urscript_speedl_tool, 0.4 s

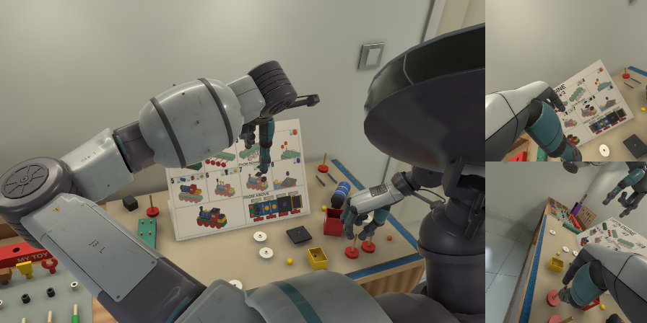R 319 734 743, -11 99 0, -99 -11 5, 1, tips 21 42 153, 24 73 155, 9 54 93. L 40 522 808, 0 100 0, 33 0 -94, 61, tips 22 -1 154, 22 -109 154, 8 -54 93. Base. Camera 822, 1 56 83, 100 -2 0

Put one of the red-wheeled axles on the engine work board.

speedl(in_tool([0.000, 0.000, 0.000, 0.00, 0.00, 0.00]), a=5) # right
rq_move(255) # right
set_thumb([0.000, 0.014, 0.000]) # right
set_index([0.002, -0.014, 0.001]) # right
set_middle([0.000, 0.000, 0.000]) # right
speedl(in_tool([0.000, 0.000, 0.000, 0.00, 0.00, 0.00]), a=5) # left
rq_move(164) # left
set_thumb([-0.001, -0.026, -0.002]) # left
set_index([0.000, 0.035, 0.000]) # left
set_middle([0.000, 0.000, 0.000]) # left
set_base([0.000, 0.000, 0.000])
